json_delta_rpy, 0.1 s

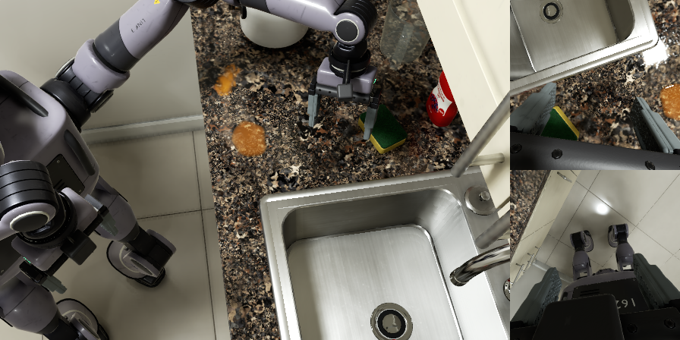R 342 0 1189, 0 0 -100, 0 -100 0, 94. L 495 473 1068, 21 -27 -94, -95 -28 -13, 94. Camera 672 -30 1905, -27 35 -90, 80 60 0

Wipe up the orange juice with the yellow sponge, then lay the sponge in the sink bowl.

{"left": {"position": {"x": 8.8, "y": 23.5, "z": -13.8}, "rotation": {"roll": -0.8, "pitch": 0.5, "yaw": 9.3}}}
